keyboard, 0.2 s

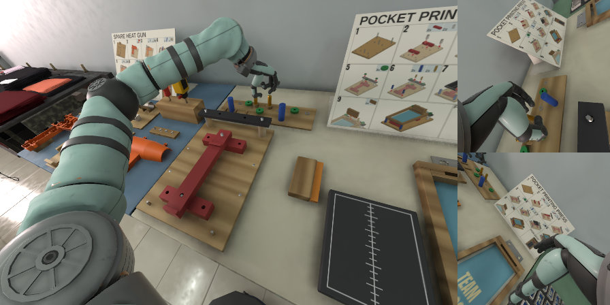R 461 168 90, 0 100 0, 26 0 96, 81, tips 13 -10 103, 18 89 104, 3 90 105. L 70 289 498, 0 100 -1, -91 -1 -41, 12, tips 14 -21 90, 14 -55 92, 5 -36 62. Base. Head 36 35. Camera 1253, -11 72 68, 99 15 0

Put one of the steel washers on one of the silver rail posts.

L> d29 f10 w31 q8 x5 thumb 1 -1 0 index 1 3 -1 middle 0 0 -1
